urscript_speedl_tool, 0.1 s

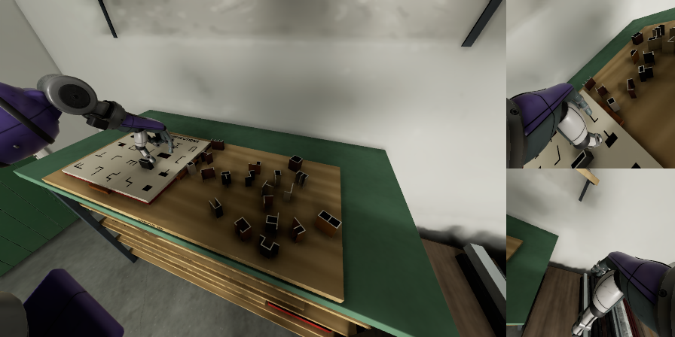R 422 27 -7, 0 100 0, 67 0 74, 96, tips 15 -12 123, 21 106 124, 4 106 125, -13 107 122. L -274 291 414, 1 100 2, -60 2 -80, 26, tips 15 -18 124, 15 -76 126, 6 -43 74, -11 -41 65. Base. Head 27 40. Camera 392, 0 64 77, 100 0 0

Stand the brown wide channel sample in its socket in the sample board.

speedl(in_tool([0.000, 0.000, 0.000, 0.00, 0.00, 0.00]), a=5) # right
rq_move(0) # right
set_thumb([0.000, 0.000, 0.000]) # right
set_index([0.000, 0.000, 0.000]) # right
set_middle([0.000, 0.000, 0.000]) # right
set_ring([0.000, 0.000, 0.000]) # right
speedl(in_tool([0.209, -0.156, 0.013, -0.04, -0.03, 1.12]), a=5) # left
rq_move(175) # left
set_thumb([0.000, 0.000, 0.000]) # left
set_index([0.000, 0.000, 0.000]) # left
set_middle([0.000, 0.000, 0.000]) # left
set_ring([0.000, 0.000, 0.000]) # left
set_base([0.000, 0.000, 0.00])
set_head([0.00, 0.00])
